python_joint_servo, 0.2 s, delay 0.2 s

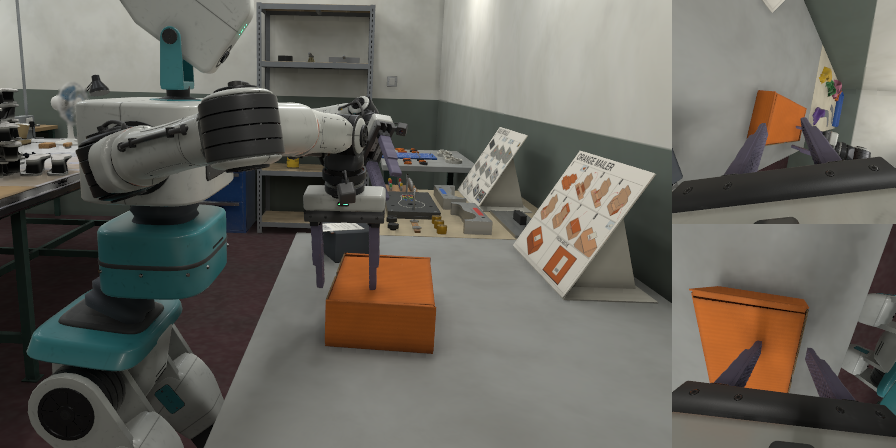R joints 108 44 -102 120 -77 72 -12, 386 -105 91, 4 21 -98, -100 6 -3, 79. L joints 87 79 -76 106 -45 62 -133, 462 221 210, 24 -80 -55, 32 -47 82, 60. Torso joints 273. Base. Camera 418 -1122 421, -5 97 -22, 100 6 2
right.servo_j([1.892, 0.762, -1.776, 2.093, -1.339, 1.262, -0.217])
right.gripper.move(0.079)
left.servo_j([1.513, 1.381, -1.327, 1.848, -0.782, 1.086, -2.329])
left.gripper.move(0.060)
torso.move(0.273)
base.move(0.000, 0.000, 0.000)

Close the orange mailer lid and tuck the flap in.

right.servo_j([1.881, 0.759, -1.780, 2.082, -1.326, 1.263, -0.230])
right.gripper.move(0.078)
left.servo_j([1.398, 1.776, -1.448, 2.013, -0.488, 0.967, -2.615])
left.gripper.move(0.054)
torso.move(0.272)
